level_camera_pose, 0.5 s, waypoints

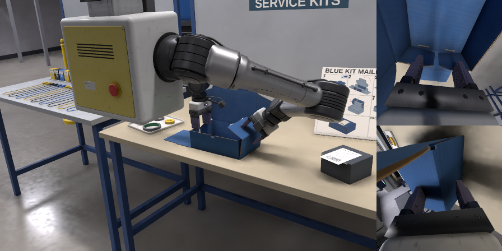R 208 527 1362, -57 67 47, 52 74 -42, 68. L 19 529 1511, -1 100 -1, -63 -1 -77, 65. Base. Camera 1416, -2 33 94, 100 7 0
R552632590443567547552574458068 L505632628499600499437499423065 B500500500

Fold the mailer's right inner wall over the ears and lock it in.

R548633593455582537563558448060 L504635628499600498437498423066
